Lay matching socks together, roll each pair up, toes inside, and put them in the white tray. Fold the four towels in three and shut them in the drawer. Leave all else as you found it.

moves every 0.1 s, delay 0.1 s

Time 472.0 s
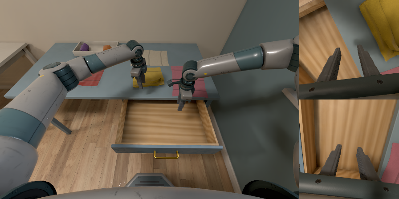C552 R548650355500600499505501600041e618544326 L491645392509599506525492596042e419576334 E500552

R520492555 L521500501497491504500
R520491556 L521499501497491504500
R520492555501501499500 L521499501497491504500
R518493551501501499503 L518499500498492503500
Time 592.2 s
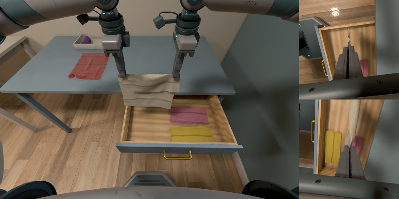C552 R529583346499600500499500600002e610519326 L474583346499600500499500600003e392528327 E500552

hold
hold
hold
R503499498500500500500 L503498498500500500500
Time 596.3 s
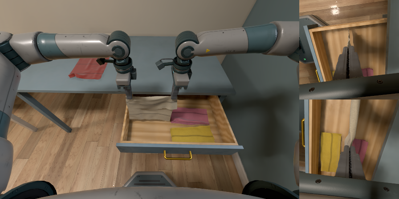C552 R532619344500600500499500600002e615537328 L478618344500600500499500600003e394548329 E500552

R500532508 L500532507
R500530512 L500530512
R500527517 L500528516
R500525520 L500525520
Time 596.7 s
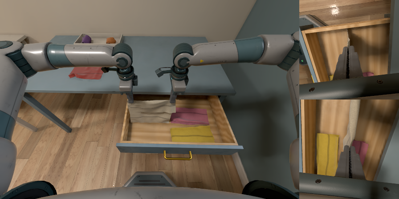C552 R532631348500600499499501600002e614547329 L478630347500600499499501600003e396556329 E500552

R500523523 L500523522
R500523524 L500522524
R500522524 L500522525
R500522524 L500522525
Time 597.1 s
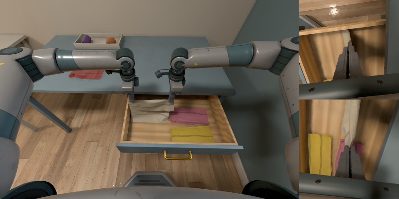C552 R532638355500600499499501600002e612551330 L478638354499600499499501600003e397560330 E500552

R501522524502500500500 L500522525503500499500
R501523524504500500500e490512504 L500523524504500500500
R500524524505500500500 L500523524506500500500
R500523525506500500500 L500523524506500500500
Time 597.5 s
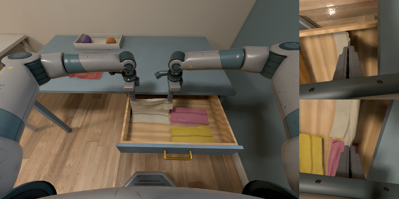C552 R532646363500600501499499600002e609556331 L478646363500600501499499600003e400564330 E500552

R500523524506500500500 L500524524506500500500
R500523523506500500500 L500523524506500500500
R500519520505500500500 L500520520505500500500
R500515515504500500500 L500515515504500500500
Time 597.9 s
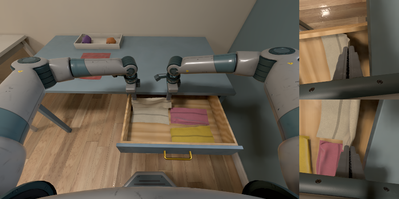C552 R532655372500600508499492600002e606561332 L478655372499600508499492600003e403570330 E500552

R500508509503500500500 L500508509
R500503504 L500503504
hold
L500499499501500500500
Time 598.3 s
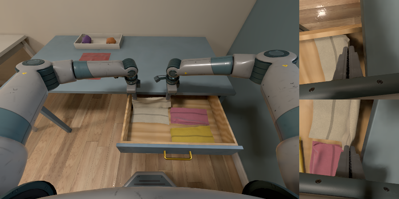C552 R532657375500599510499490599002e605563332 L478657374500599510499490599003e404571331 E500552

Le501498501
hold
L500499499
R500499499
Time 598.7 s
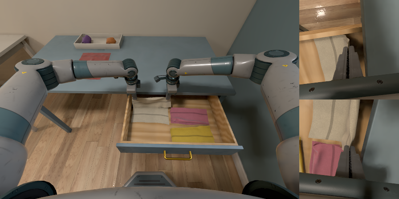C552 R532657375500599510499490599002e605563332 L478657374500599511499489599003e404570331 E500552

hold
R500500498 L500499498
R499501494501500500500 L499500494501500499500
R498503490503500500500 L498503490502500499500
R497507485504501500500 L497507485503500499500
R497511482505501500500 L497511483504500500500
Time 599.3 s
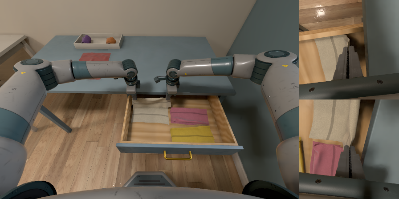C552 R532658373500599511499489599002e605563332 L478658373500599511499489599003e402570330 E500552

R498515480505501500500 L498515481505500500500
R498516480504501500500 L499517482504501500500
R499517481504501500500 L499518482504501500500
R498517481504500500500e500511498 L498518483503501500500
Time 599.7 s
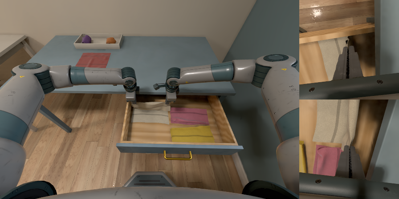C552 R531662368500599517500483599002e607566331 L477662368500599516500484599003e400574328 E500552

R498518481504500500500 L498518482504501500500
R498518481504500500500 L498517482504501500500
R498518481504501500500 L499517482504501500500
R499518481504501500500 L499517482504501500500
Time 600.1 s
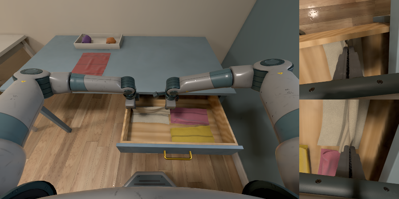C552 R531669361500598521501479598002e607571330 L476669361500598521501479598003e397579325 E500552

R499517481505501500500 L499517482505501500500e497513494
R499517480505501500500 L498518482505501500500e497513494
R498516480505501500500 L498517482505500499500
R498516480505501499500 L498517482505500499500
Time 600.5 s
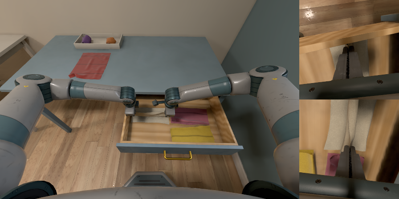C552 R530674355500597526502474597002e608576328 L476674356501597526502474597003e396583324 E500552

R498516480505501499500 L498517482505501500500
R498516481505501499500 L499515483506501500500
R499513484505500500500 L499513485
R499510488 L499509489504500500500
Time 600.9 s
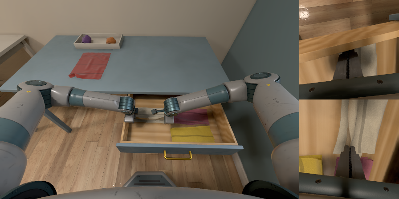C552 R530680349502595531503469595002e607582327 L476680351501595531503469595003e395588321 E500552

L500505493
hold
hold
hold
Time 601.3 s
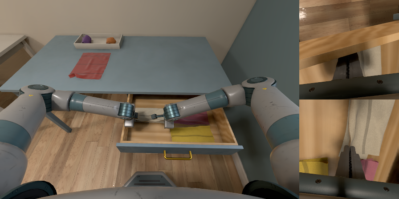C552 R530683347501594534503466594002e607586326 L475683348501594534503466594003e395591320 E500552

R500499498501501500510 L500499498500501500510
R500498497502501500511 L499498497501501500511
R500497495503501500500 L499497496502501500500
R500496494504500500510 L500496495503500500510
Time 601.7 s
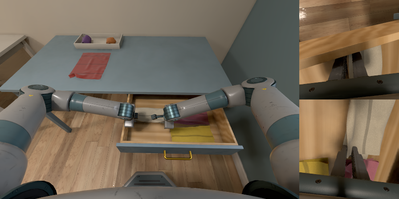C552 R530683346501594535504465594013e607586326 L475683348502594534503466594014e395591319 E500552

R500496492 L500496493
R500495492502500500505 L500495492502500500505
R500496493 L500496493
R500496495500500500500 L500496494
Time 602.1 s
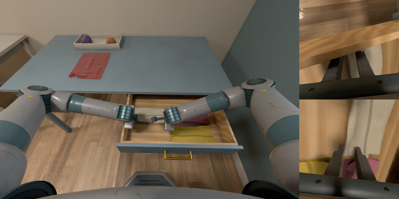C552 R530682344501593538504462593028e607587325 L475682346502593537503463593029e394592319 E500552

R500497496
hold
hold
hold
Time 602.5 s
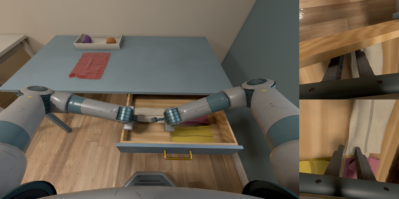C552 R530681343501593538504462593028e607587325 L475681345502593537504463593029e394592319 E500552

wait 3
R500494496498500500500e499493503 L500494496498500500500
R500488492495500500500e501486505 L500488492495500500500
R500478491492499500500 L500477491492499501500
R500469493490499500504 L500468492490499501504
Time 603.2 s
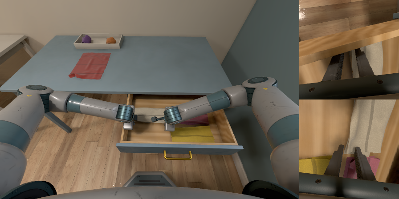C552 R530679341501594535504465594028e607585326 L475679343502594534503466594029e394591319 E500552

R500463497489499500500 L501461496489499501500
R500460500488499500500 L500460498488498501503
R500459503488498500500 L501459500488498500500e501467512
R500459504488498500505 L500459501488498500500
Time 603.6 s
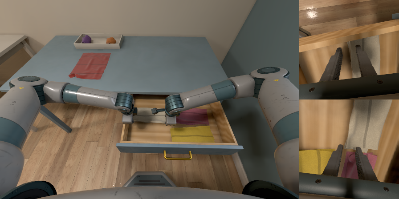C552 R530667341501597523502477597032e609576328 L475667342500597522502478597035e393583322 E500552

R501459505490499501500 L500459502490499500500
R500460505491499501500e503467504 L500460502491499500503
R500465505493499500500e503474503 L501466502493499500500
R500473504494499500500e500479503 L501473502494499500500
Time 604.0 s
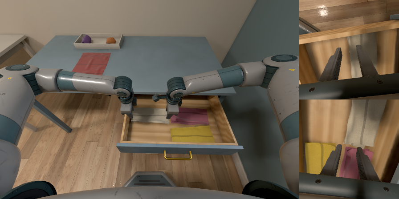C552 R530654343500599511501489599037e611565329 L475654343500599511501489599038e393572325 E500552

R501484502 L500484500
L500491500
R500497499
hold
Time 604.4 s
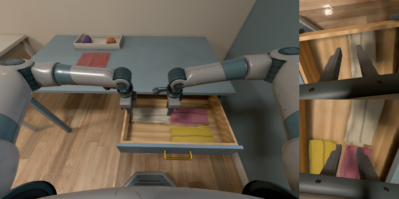C552 R530648344500600507500493600037e611559330 L476648343500600507500493600038e393568326 E500552

hold
R500491502499500500503 L500492502499500500500
R501482506498500500505 L500483506498500500504
R501470515497500500500 L500471515497500500500
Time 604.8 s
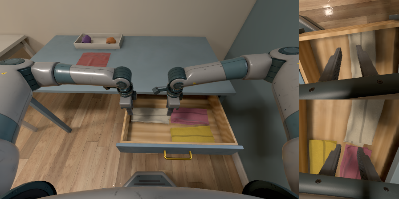C552 R530647344500600506500494600042e611559330 L476647344500600506500494600038e393567326 E500552

R502465523496500500500 L500465524496500501503
R501465533496500500500 L500465533496500501500
R500469540496500500500 L499470540496500501500
R499476546 L499476545497500500500
